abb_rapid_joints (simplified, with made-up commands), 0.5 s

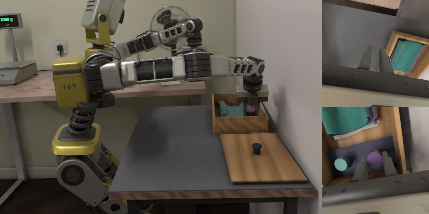R joints 95 18 -106 58 -66 66 -41, 591 -77 65, 7 30 -95, 97 -25 0, 31. L joints 95 50 -78 99 96 -105 -54, 448 241 183, 0 0 -100, 97 -24 0, 18. Torso joints 337. Base. Camera 134 -1260 491, 9 95 -29, 99 -11 -7
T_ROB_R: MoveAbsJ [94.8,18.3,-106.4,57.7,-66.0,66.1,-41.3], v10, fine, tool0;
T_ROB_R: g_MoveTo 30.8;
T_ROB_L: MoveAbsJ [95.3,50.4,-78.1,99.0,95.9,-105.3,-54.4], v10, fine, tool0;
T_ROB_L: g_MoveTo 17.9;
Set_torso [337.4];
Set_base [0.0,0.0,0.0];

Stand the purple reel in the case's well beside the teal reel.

T_ROB_R: MoveAbsJ [92.4,17.9,-106.9,57.1,-66.9,64.0,-41.9], v50, fine, tool0;
T_ROB_R: g_MoveTo 21.0;
Set_base [-0.2,0.0,0.0];
